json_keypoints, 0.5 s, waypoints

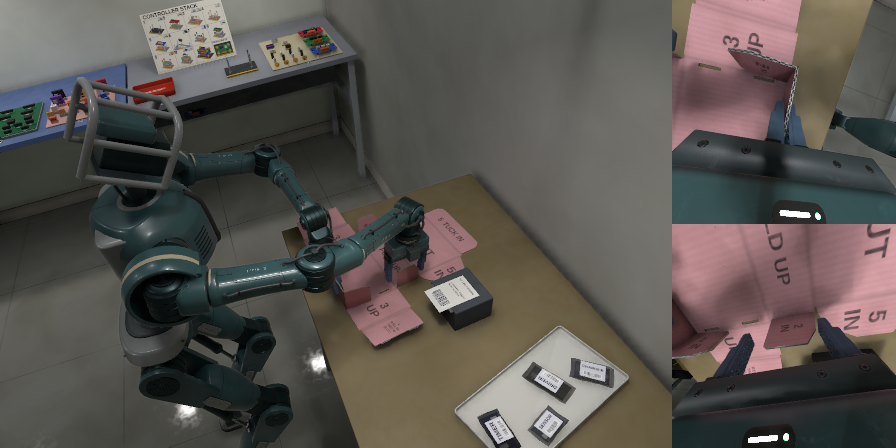R 608 -126 58, -9 -2 -100, 99 14 -9, 90. L 420 -100 42, 6 -47 -88, -99 -13 0, 3. Base. Camera 274 -1013 1113, 14 73 -67, 95 -29 -12
{"right": {"points": [619.0, -123.7, 177.1, 553.7, -133.1, 62.9, 661.8, -118.1, 52.5]}, "left": {"points": [412.8, -44.2, 147.8, 409.3, -101.9, 42.1, 431.6, -98.9, 42.1]}, "base": [0.0, 0.0, 0.000]}

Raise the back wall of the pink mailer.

{"right": {"points": [585.3, -128.3, 203.6, 520.6, -137.1, 89.7, 626.0, -123.4, 78.8]}, "left": {"points": [413.5, -43.9, 140.9, 410.2, -101.5, 35.2, 430.1, -98.8, 35.0]}}
